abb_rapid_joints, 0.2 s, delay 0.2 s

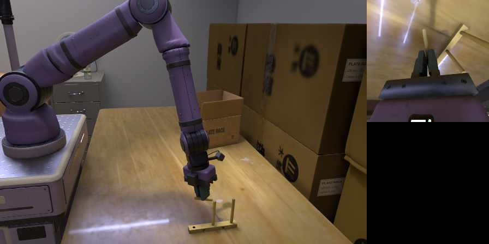R joints 8 53 -15 113 70 11 56, 771 -266 81, 17 -8 -98, 63 -76 17, 8. Camera 546 -993 605, 19 92 -34, 98 -20 2
MoveAbsJ [7.8,53.0,-14.6,113.3,69.7,10.5,55.8], vmax, fine, tool0;
g_MoveTo 7.8;

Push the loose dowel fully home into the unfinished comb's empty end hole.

MoveAbsJ [-6.9,56.4,-31.5,112.5,56.6,17.1,61.8], vmax, fine, tool0;
g_MoveTo 0.2;
